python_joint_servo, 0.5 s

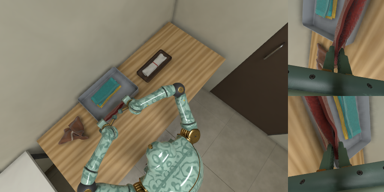R joints 143 29 -94 103 -129 99 -45, 644 -96 195, 62 2 -79, 79 -2 62, 11. L joints 148 31 -99 105 -124 96 -42, 639 111 198, 61 0 -79, -79 -4 -61, 9. Torso joints 89. Base. Camera 317 12 1180, 25 -22 -94, -72 -69 -2
right.servo_j([2.503, 0.509, -1.638, 1.797, -2.251, 1.734, -0.779])
right.gripper.move(0.011)
left.servo_j([2.587, 0.541, -1.728, 1.827, -2.173, 1.677, -0.739])
left.gripper.move(0.009)
torso.move(0.089)
base.move(0.000, 0.000, 0.000)

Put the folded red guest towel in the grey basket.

right.servo_j([2.505, 0.506, -1.639, 1.801, -2.254, 1.736, -0.776])
right.gripper.move(0.006)
left.servo_j([2.588, 0.547, -1.728, 1.836, -2.178, 1.675, -0.734])
left.gripper.move(0.004)
base.move(0.017, -0.056, 0.003)
